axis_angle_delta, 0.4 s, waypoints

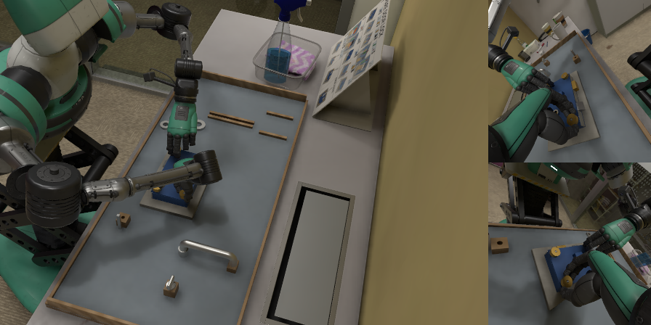R 465 -78 816, 0 0 -100, -65 76 0, 20, tips 15 29 125, 24 64 125, 6 63 125, -10 40 66, -22 39 59. L 388 65 817, -1 1 -100, -19 98 1, 19, tips 15 -29 124, 24 -63 125, 7 -64 126, -10 -41 66, -21 -39 59. Base. Camera 766 -883 1838, -13 68 -72, 96 27 8

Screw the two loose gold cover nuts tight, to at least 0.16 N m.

right position: 0.0 0.0 0.0; gripper: 0.1; thumb: 0.4 3.5 -1.5; index: -0.2 -1.5 -0.6; middle: -0.1 -1.6 -0.8; ring: 0.0 0.0 -0.3; little: 0.1 0.0 -0.2
left position: 0.0 0.0 0.0; gripper: 0.1; thumb: 0.2 -2.5 -0.9; index: -0.2 1.2 -0.5; middle: -0.1 1.3 -0.6; ring: 0.0 0.0 -0.3; little: 0.0 0.0 -0.3
base: 0.0 0.0 0.0
